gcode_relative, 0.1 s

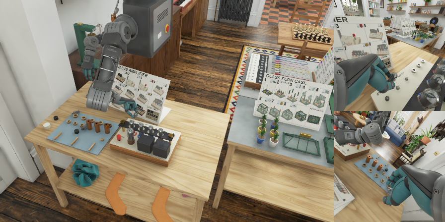R 378 76 1054, 0 -1 -100, -17 99 -1, 34, tips 15 22 125, 24 72 126, 7 71 126, -10 40 66. L 10 199 939, -53 26 -81, 42 91 2, 6, tips 16 -31 124, 16 -60 125, 7 -45 63, -10 -43 55. Base. Camera -567 1231 1936, 26 -73 -63, -93 -36 3

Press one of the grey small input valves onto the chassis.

T2 G91 G1 X-26.0 Y1.0 Z2.4 A1.8 B3.6 C0.6 S0.0
